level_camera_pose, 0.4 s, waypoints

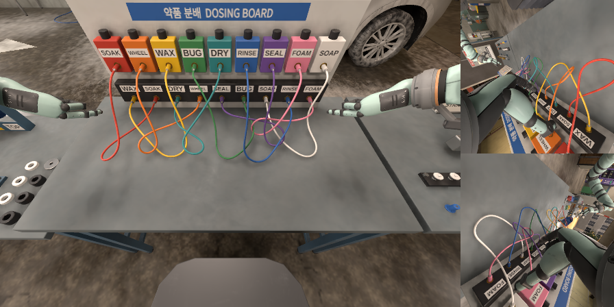R 294 268 340, 0 59 81, -95 27 -19, 60, tips 13 -10 103, 13 89 104, 5 37 63. L -348 253 317, -1 59 80, -95 -27 18, 47, tips 13 0 102, 12 -83 105, 5 -37 62. Base. Head 0 45. Camera 1329, 0 81 59, 100 0 0
R574567335500559581405527481060t500500500i500500500m500500500 L413563329499559580405473518047t500500500i500500500m500500500 B500500500 E500500

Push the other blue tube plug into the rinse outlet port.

R576563335501559581405527481060 L413563329499559580405473518059t500511501i501494499
